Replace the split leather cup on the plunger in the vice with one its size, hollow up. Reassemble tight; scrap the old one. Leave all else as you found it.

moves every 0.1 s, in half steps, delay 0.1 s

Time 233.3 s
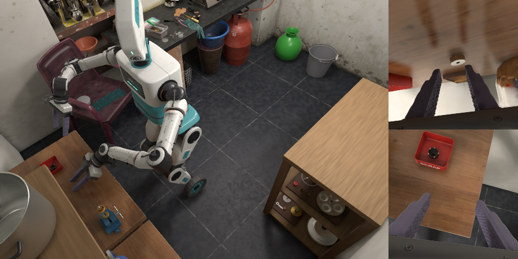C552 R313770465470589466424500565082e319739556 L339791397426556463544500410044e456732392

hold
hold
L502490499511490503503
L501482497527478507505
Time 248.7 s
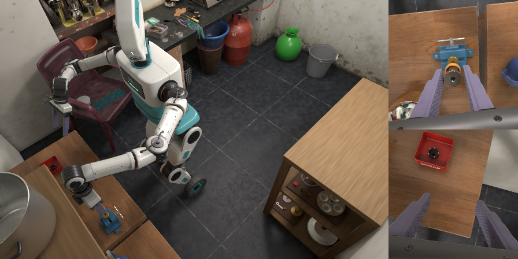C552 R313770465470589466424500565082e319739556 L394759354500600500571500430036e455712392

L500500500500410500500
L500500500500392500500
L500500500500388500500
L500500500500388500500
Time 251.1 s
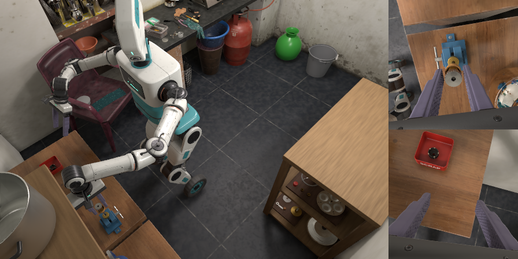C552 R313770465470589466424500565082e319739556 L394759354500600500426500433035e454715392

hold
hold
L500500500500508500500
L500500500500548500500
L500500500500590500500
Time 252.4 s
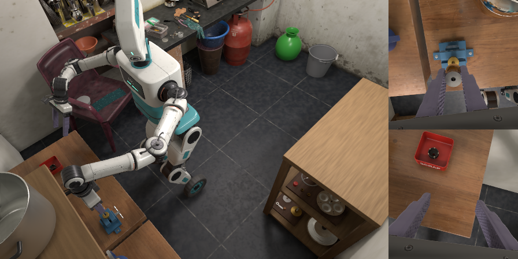C552 R313770465470589466424500565082e319739556 L393759354500600500437500578026e454714392

L503500501500614500500
L502500499500614500500
L502500499500614500500
L502500499500614500500
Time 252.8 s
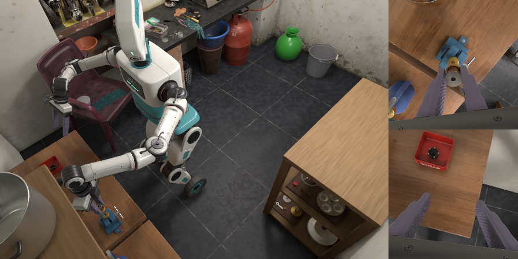C552 R313770465470589466424500565082e319739556 L393759354500600500518500598026e454713392

L502500499500614500500
L502500499500614500500
L502500499500614500500
L502500499500612500500
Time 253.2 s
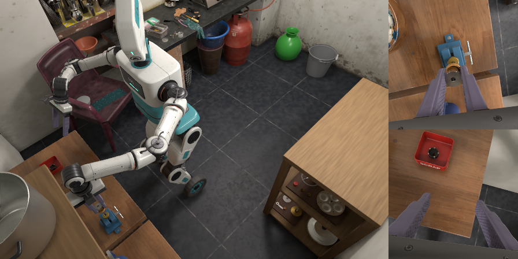C552 R313770465470589466424500565082e319739556 L393759354500600500586500551026e454713392

L501500497500614500500
L501500497500614500500
L501500497500614500500
L501500497500606500500
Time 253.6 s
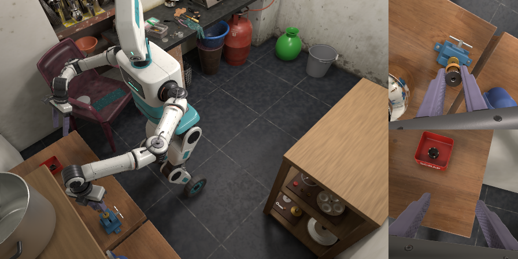C552 R313770465470589466424500565082e319739556 L394759354500600500595500468026e455713392

L499500498500566500500
L499500498500524500500
hold
R500500500
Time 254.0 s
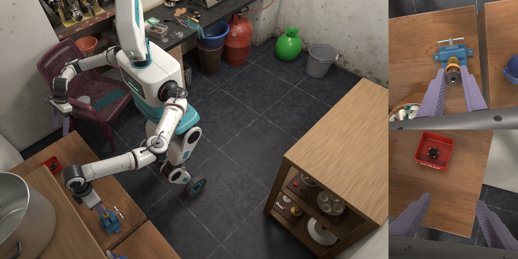C552 R313770465470589466424500565082e319739556 L394759354500600500567500426026e455713392

L499500498500498500510
hold
hold
hold
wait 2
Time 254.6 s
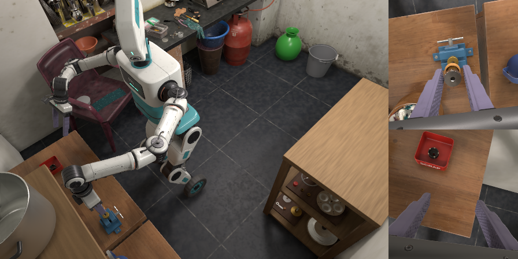C552 R313770465470589466424500565082e319739556 L394759354500600500567500426036e455713392

L500500500500492500500
L500500500500452500500
L500500500500410500500
L500500500500390500500
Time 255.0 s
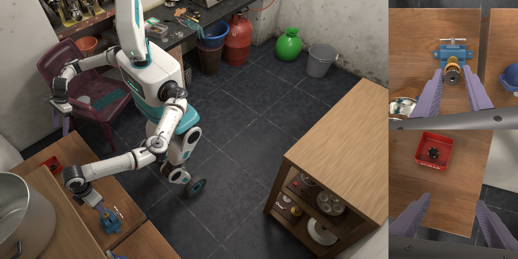C552 R313770465470589466424500565082e319739556 L394759354500600500583500445036e454713392

L500500500500386500500
L500500500500386500500
L500500500500386500500
L501500502500386500500
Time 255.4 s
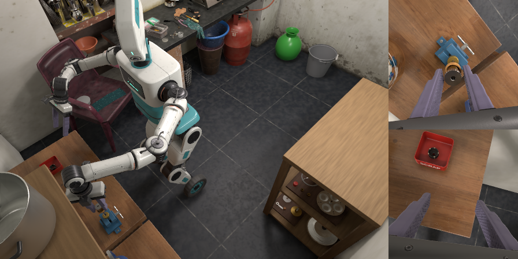C552 R313770465470589466424500565082e319739556 L394759354500600500597500526036e454713392

L499500503500386500500
L500500500500386500500
L500500500500386500500
L500500500500386500500
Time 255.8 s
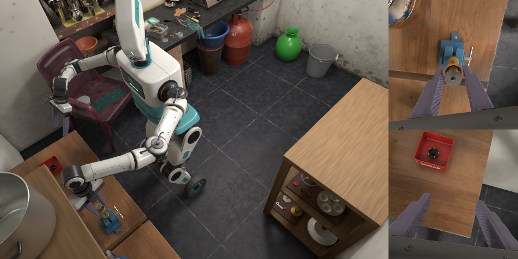C552 R313770465470589466424500565082e319739556 L394759354500600500543500590036e454713392

L500500500500386500500
L500500500500386500500
L500500500500386500500e502492499
L500500500500386500500
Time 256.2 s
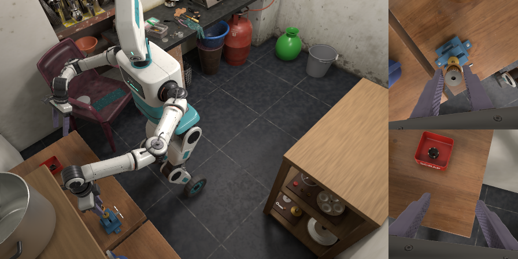C552 R313770465470589466424500565082e319739556 L394759354500600500460500592036e454714392

L500498500500386500500
L500500500500386500500
L500500500500386500500
L500500500499386498500
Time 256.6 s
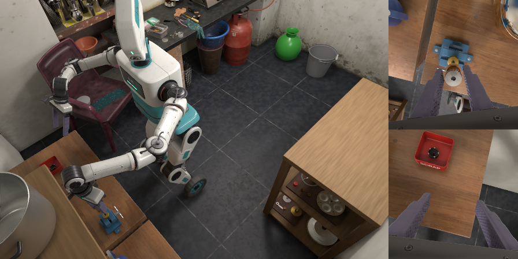C552 R313770465470589466424500565082e319739556 L394759354500600501405500530036e454713392

L500500500499386498500
L500500500500386500500
L500500500500394500464
L500500500500434500500
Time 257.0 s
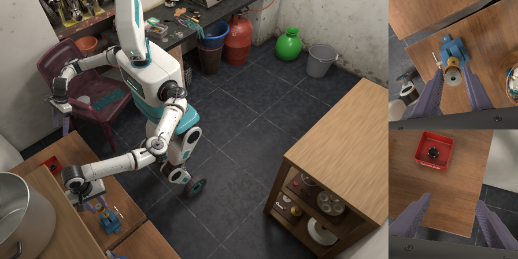C552 R313770465470589466424500565082e319739556 L394758354500600500415500448036e454714392

L500500500500476500500
hold
L500500500500508500500
L500500500500548500500
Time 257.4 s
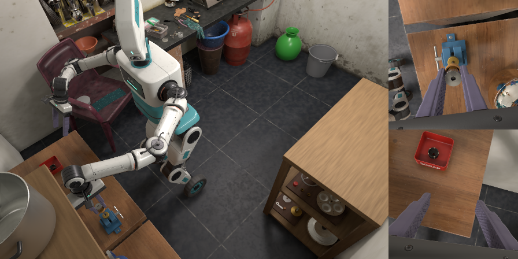C552 R313770465470589466424500565082e319739556 L394758354500600500426500432026e454714392

L500500500500592500500
L500500500500610500500
L500500500500614500500
L500500500500614500500
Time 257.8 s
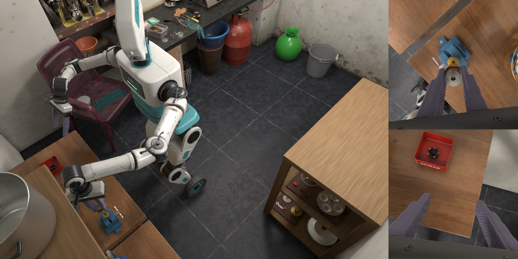C552 R313770465470589466424500565082e319739556 L394759354500600500400500492026e454714392

L500500500500614500500
L500500500500614500500
L500500500500614500500
L500500500500614500500
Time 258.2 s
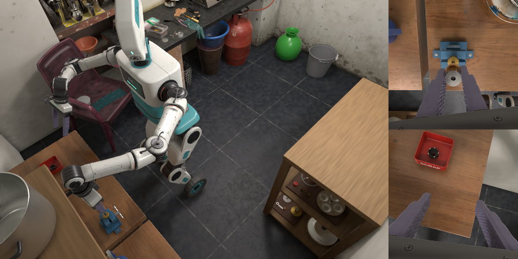C552 R313770465470589466424500565082e319739556 L394759354500600500429500570026e454713392

L500500500500614500500
L500500500500614500500
L500500500500614500500
L500500500500614500500
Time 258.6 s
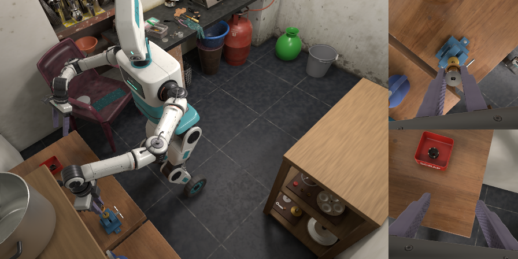C552 R313770465470589466424500565082e319739556 L394759354500600500507500600026e454713392

L500500500500614500500
L502500499500614500500
L502500499500614500500
L500500500500614500500
